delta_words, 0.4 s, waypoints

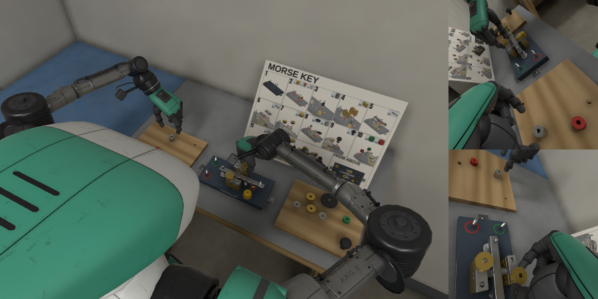R 71 777 589, 3 100 -2, -42 3 91, 12, tips 15 28 124, 16 66 125, 7 45 70, -10 42 62, -22 41 56. L -176 772 742, 0 100 0, -88 0 47, 32, tips 15 -15 124, 15 -79 126, 6 -44 74, -10 -40 66, -21 -39 59. Base. Camera 849, 0 77 64, 100 -1 0

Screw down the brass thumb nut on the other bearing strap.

R left 1 open 2t489500500i511501500m500500500r500500500l501500499 L right 0 open 1t500500500m500500500r500500500l500500500 B500500500
